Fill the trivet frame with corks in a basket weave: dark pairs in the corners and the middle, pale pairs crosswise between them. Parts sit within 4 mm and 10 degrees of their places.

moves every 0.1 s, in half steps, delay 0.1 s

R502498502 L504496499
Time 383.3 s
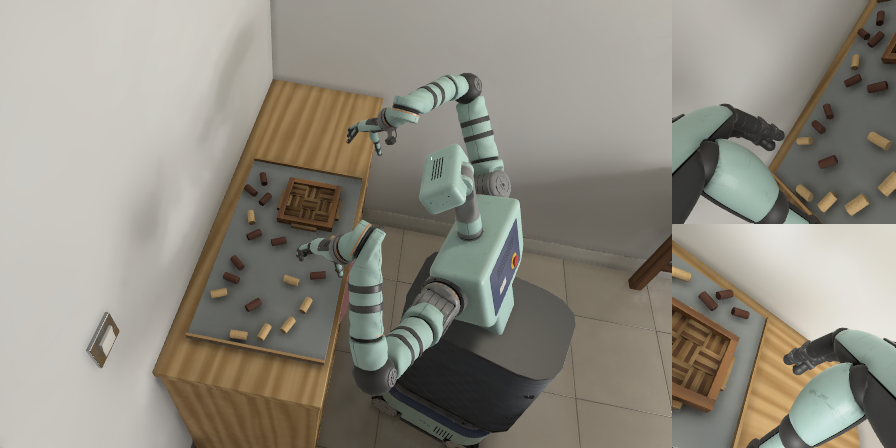C553 R539777534500600500413500549080t513490603i518589604m503590605e614750572 L509763420500600500587500452081t513510603i518411604m503410605e540772359

R504490499 L506490499
R508476498500500502500e503482495 L508478498500500502500e509478496
R510462498e509464494 L510464498e518458490
R509450496500500502500e512450489 L513450495500500502500e526442486
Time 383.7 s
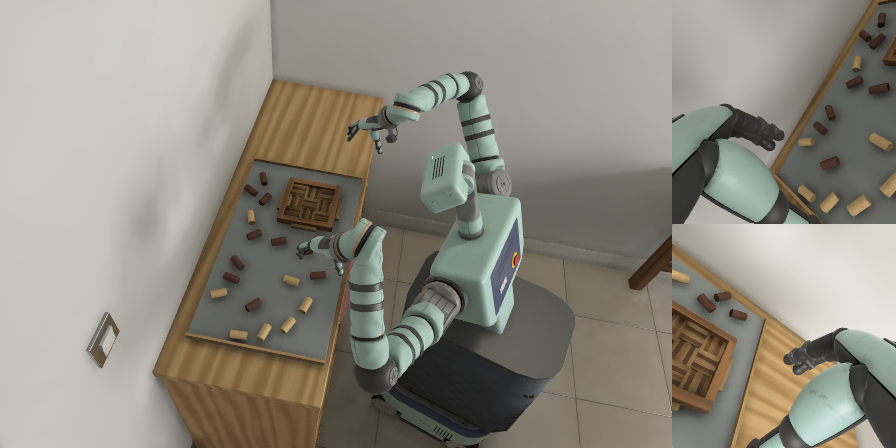C553 R539774534499600500413499549080t513490603i518589604m503590605e615748571 L509759420499600500587501451081t513510603i518411604m503410605e541770359

R508446498e509448488 L511444495e528434489
R504446501e508450488 L504446499e529432491
R500454502e508452488 L500454502e528436489
R498458502e508454490 L500458502e526440490
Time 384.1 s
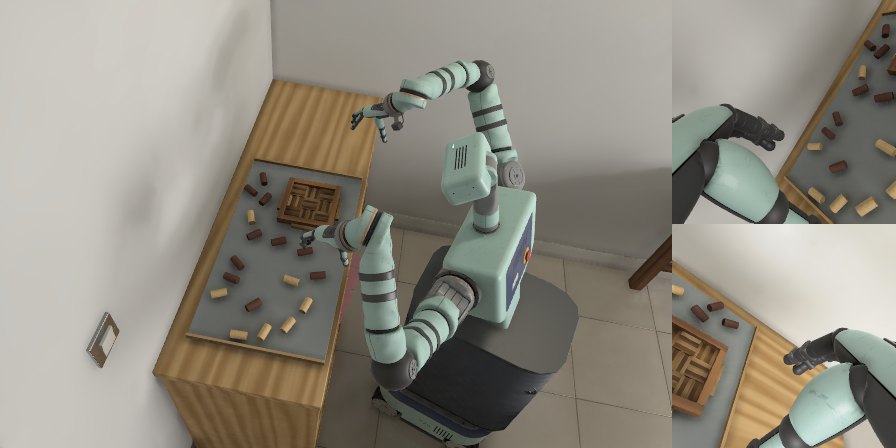C553 R541761533499600500413499548080t513490603i518589604m503590605e618736568 L511748419499600500587501452081t513510603i518411604m503410605e547756356

R500460502e506458490 L502460502e526442490
R502460502e506458490 L502460502e527442492
R502466502e506460492 L502462502e525444492
R502464502e505460493 L502462500e525442492
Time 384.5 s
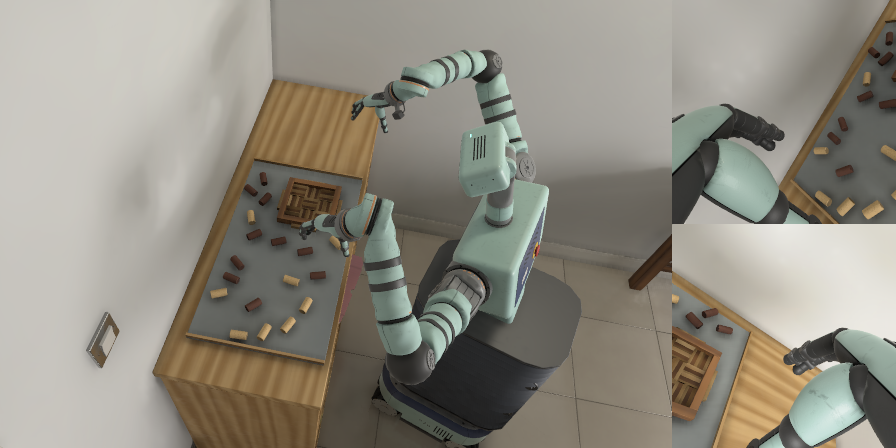C553 R540753533499600500413499548080t513490603i518589604m503590605e620725566 L511739420499600500587501452081t513510603i518411604m503410605e553742354

R500460502e504458491 L502460502e529434493
R498460502e504458489 L500460502e534428496
R500466502e502462491 L500462502500500500500e533430499
R501474504500500500500e501464494 L498470502e528436498
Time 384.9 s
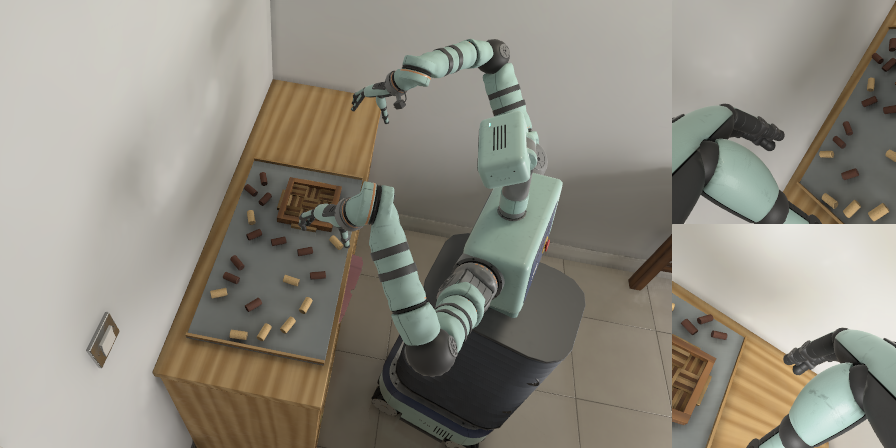C553 R540745533499600500413499549080t513490603i518589604m503590605e622716563 L510731420499600500587501452081t513510603i518411604m503410605e560728353

R499486504e499474496 L498486502500500500500e524450499
R498498502 L500496502e515476501
R500500502500500498500 L500498502
hold
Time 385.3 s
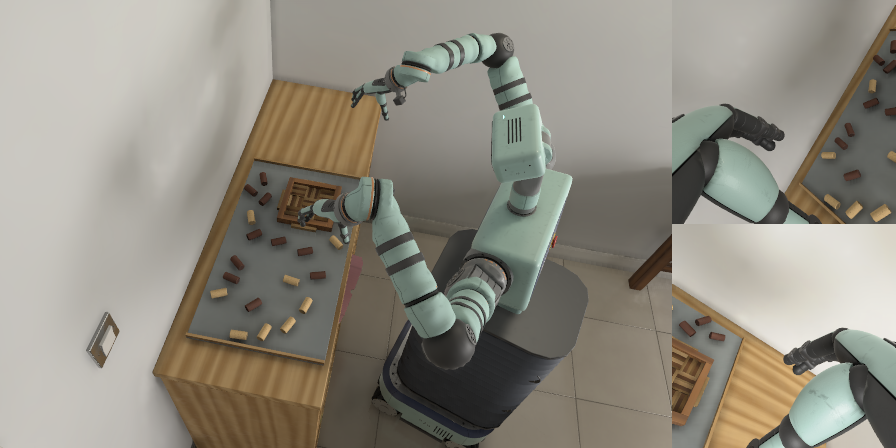C553 R539743534500600500413500549080t513490603i518589604m503590605e622710563 L510729420500600500587500451081t513510603i518411604m503410605e565718353

hold
R506494499 L506494499500500500500
R507494496498500502500
R505496495497500503500
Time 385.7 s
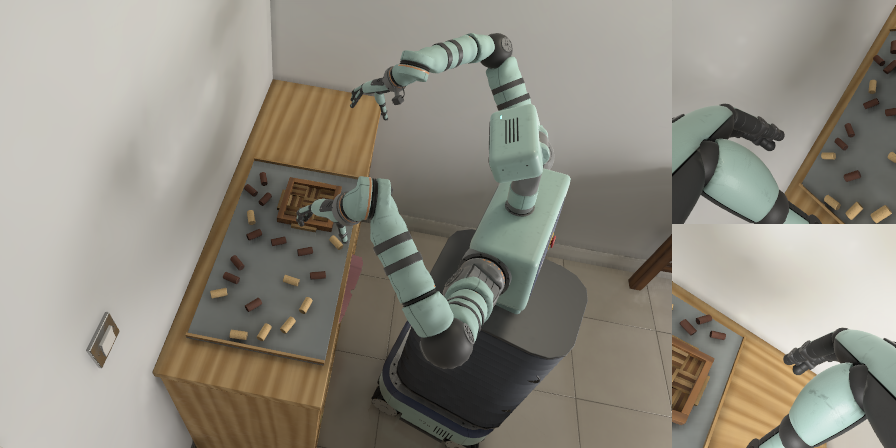C553 R539743534500600500413500549080t513490603i518589604m503590605e622710562 L509729420500600500587500451081t513510603i518411604m503410605e565718353

R502500489490500502500e500502502
R501504479480500502500e502500502
R503506469472502504500e505502505
R503506458464504504500e506504507
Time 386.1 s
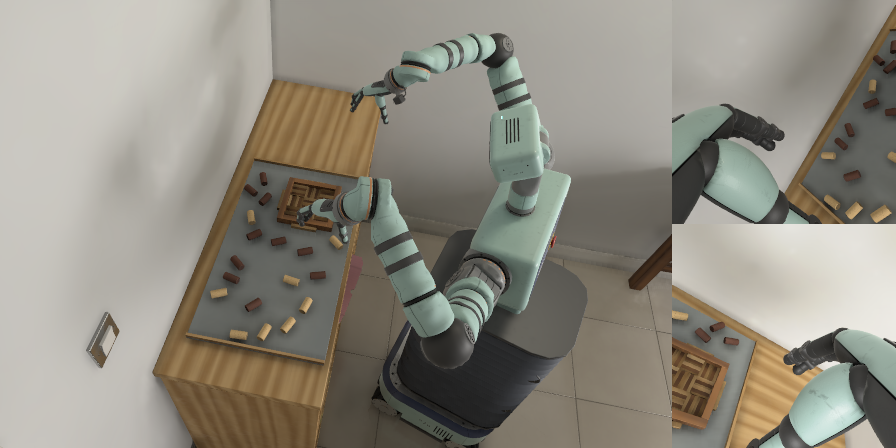C553 R539744529499599489413504549080t513490603i518589604m503590605e623710563 L509729420500600500587500451081t513510603i518411604m503410605e565718353

R505504448454506504500e506506507
R507500439444510505500e508506508
R505492433433514503500e510508510
R506480429422518499500e511508512
